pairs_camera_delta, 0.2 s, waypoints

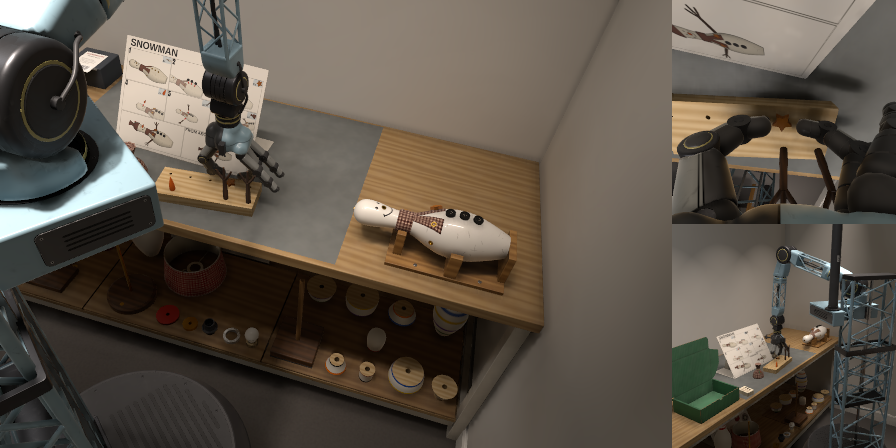R -279 -127 1366, -10 69 71, 99 17 -3, 30, tips 0 -28 158, 30 124 157, 0 26 160, -30 124 157. Base. Camera 961, 10 -70 -71

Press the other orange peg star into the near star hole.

position x=-2 y=+8 z=+8 rotation rx=+0.1 ry=+0.0 rz=+0.0 grip=+1 thumb thumb_x=+0 thumb_y=+0 thumb_z=+0 index index_x=+0 index_y=+0 index_z=+0 middle middle_x=+0 middle_y=+0 middle_z=+0 ring ring_x=+0 ring_y=+0 ring_z=+0 | base forward=+0 left=+0 turn_left=+0.0
